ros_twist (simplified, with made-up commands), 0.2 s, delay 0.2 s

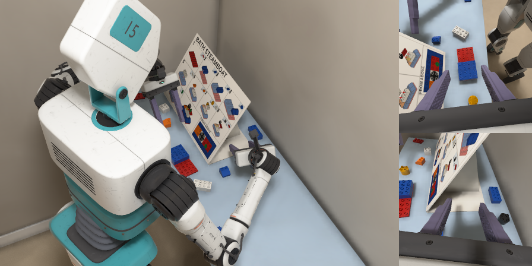R 534 -78 103, 41 69 -60, 86 -52 -1, 60. L 409 146 151, -14 -54 -83, -97 26 0, 69. Base. Camera -416 -739 1433, 50 45 -74, 69 -72 2

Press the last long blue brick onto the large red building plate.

right_twist: {linear: {x: 0.228, y: 0.048, z: -0.096}, angular: {x: 0.14, y: -0.12, z: -0.37}}
right_gripper: {position: 0.060}
left_twist: {linear: {x: 0.000, y: 0.000, z: 0.000}, angular: {x: 0.00, y: 0.00, z: 0.00}}
left_gripper: {position: 0.069}
cmd_vel: {linear: {x: 0.000, y: 0.000}, angular: {z: 0.00}}
